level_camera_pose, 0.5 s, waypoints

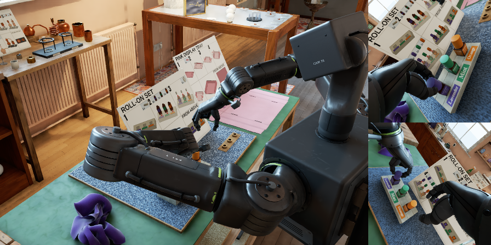R 79 607 961, 0 100 0, -99 0 14, 41, tips 12 12 105, 20 66 106, 6 67 106, -8 34 55, -18 33 50. L -34 703 843, 0 100 -1, 46 -1 -89, 18, tips 13 -24 104, 19 -55 105, 5 -54 105, -8 -34 51, -17 -33 46. Base. Camera 1678, 0 52 85, 100 0 0
R520652490500600500401500514041t500500500i500500500m500500500r500500500l500500500 L492676461500600499546499411018t500500500i500500500m500500500r500500500l500500500 B500500500

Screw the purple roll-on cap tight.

R520652490500600500401500514042 L492676461500600499466499406003t501480493i499512496m500509496r500500498l500500498
